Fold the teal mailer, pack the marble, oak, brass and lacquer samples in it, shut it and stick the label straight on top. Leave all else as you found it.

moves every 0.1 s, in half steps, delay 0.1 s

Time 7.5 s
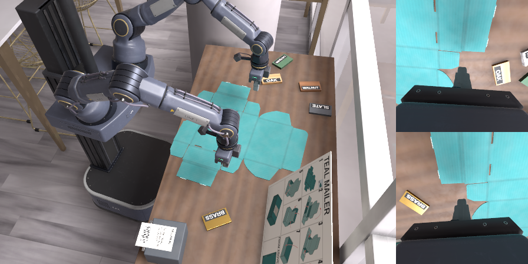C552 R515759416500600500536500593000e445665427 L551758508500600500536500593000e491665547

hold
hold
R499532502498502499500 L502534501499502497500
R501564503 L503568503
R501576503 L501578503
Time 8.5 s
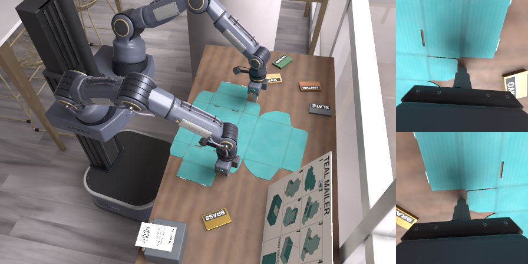C552 R515776416500600500537500593000e449674426 L551776508501600500537500593000e495674545

R500512500 L498512499
R500514500 L498514499
hold
hold
R501506509 L496508492
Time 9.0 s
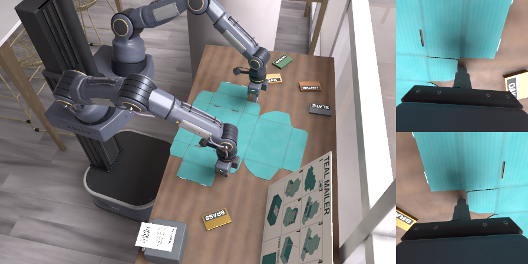C552 R515777416500600500537500593000e450675426 L551777508501600500537500593000e496675544

R504498514 L494500487
R505488516 L492490485
R504476514 L492476487
R503456516 L490456484
R505444525 L486444477
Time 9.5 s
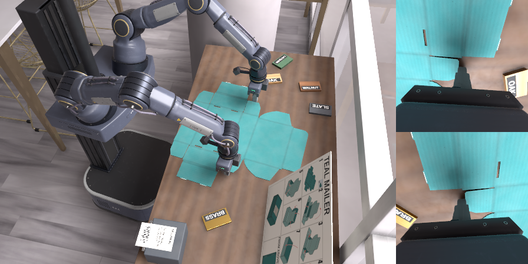C552 R516774418500600499537501593000e450673427 L551774507501600501536499593000e495674544

R511438539 L481438462
R514442547 L479442455
R507460525 L487462475
R494486492 L501488511
R483526461 L514526540
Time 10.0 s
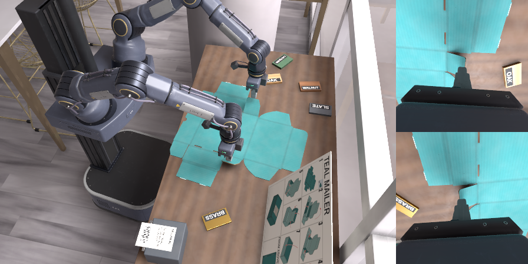C552 R518761423500600499537500593000e448666432 L548762501501600500537499593000e491667542

R479560453 L516560547
R485578468 L510578533
R495568490 L501568509
R501532509 L494530492
R505490518 L492490485
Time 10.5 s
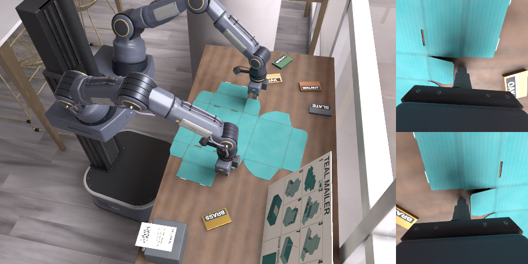C552 R515776416500600500537500593000e449673427 L551777508500600500537500593000e495674544

R507460525e498486508 L488460477
R508446528 L487446475
R511448537 L483446463
R518452548 L479452453
R522466557503500499500 L476466444495500503500
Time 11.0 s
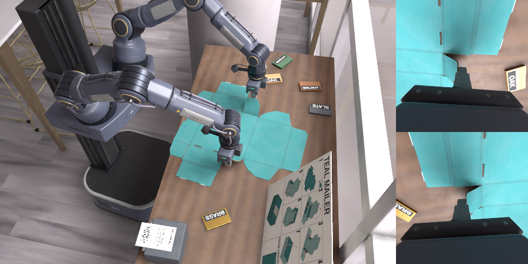C552 R517767423501600500537500593000e449669430 L548767502501600500537500593000e492669542

R524478562508500496500 L475478440492500504500
R522494564512500495500 L475496440488500505500e504514489
R520510557514500494500 L474508443486500506500e510520495
R518524554517500493500 L477524448484500505500
R517534545514500494500 L481534456486500506500
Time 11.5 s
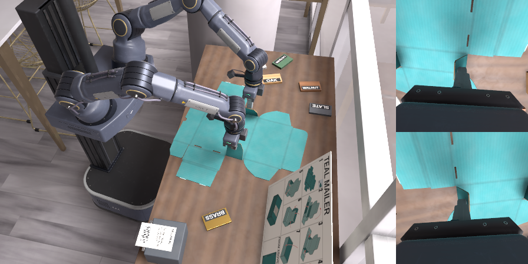C552 R523763438503600507536492593000e451669434 L542764487497600492536508593000e491669538

R512542535509500497500 L484542465491500503500
R509544526 L487542475
R504532514 L494532487
R500520506 L496520494
R499510504 L498510499
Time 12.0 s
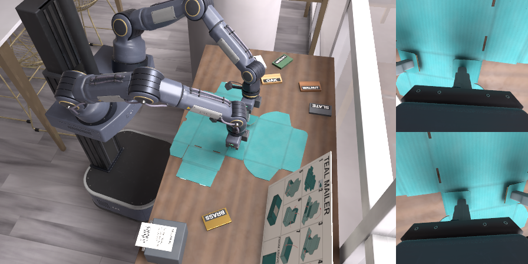C552 R527774446506599514536485592000e455676435 L539774478495599485536515592000e493676535

hold
hold
R484476470495500503500 L511476531505500497500
R472454436488500505500 L522452564512500495500
R460448416486500504500 L525448586514500494500
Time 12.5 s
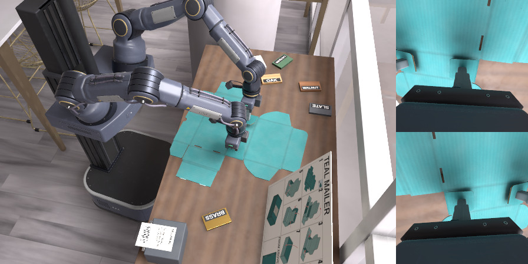C552 R525771442505599512536487592000e455675435 L541771482496599488536513592000e493675535

R450466421486500506500 L515466591514500496500
R429482448487500506500 L483484585512500495500
R409490481488500505500 L446492575512500495500
R396494502 L422494567
R394498510 L414496565
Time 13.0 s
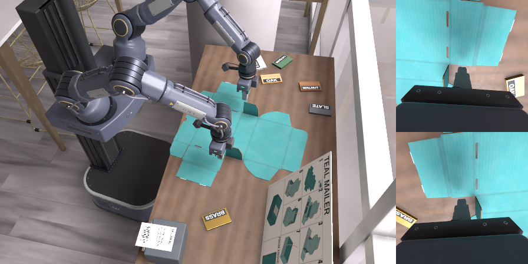C552 R508765429501600500536500593000e445662431 L537765504500600499537501593000e489662545

R397500513 L417500562
R396500515 L415500561
R396498517 L414500559
R396502515 L414502559
R403518515e468478496 L420518554
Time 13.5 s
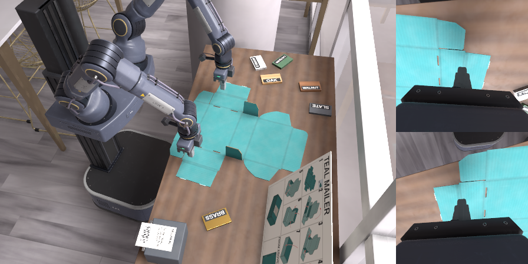C552 R480765432501600500537500593000e430648431 L514765520501600499537500593000e478648555

R417536517e490494497 L430536543
R448548513e515512499 L456548526
R481546507 L482546509
R498534499 L497534501
R500520500 L498520499
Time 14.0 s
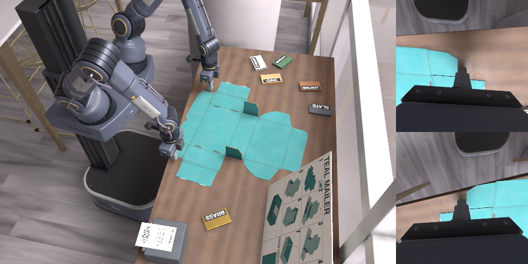C552 R467774435501600500536500593000e429647430 L503774527500600499537500593000e477647555

R502508507 L496508494
R504500514 L494500487
R504490514 L492492487
R503478511 L495478490
R505458516 L492458485
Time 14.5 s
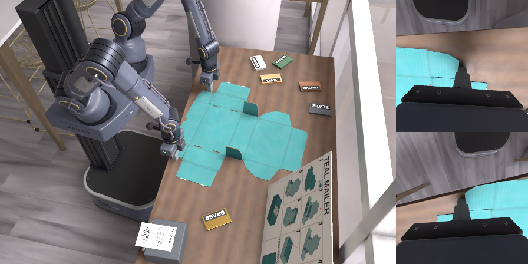C552 R467776436500600499537501593000e431648432 L502776526500600500536500593000e478648553

R507446523 L489446475
R513442538 L483442463
R517444545 L481444454
R509462524 L489462475
R497488491 L501488509
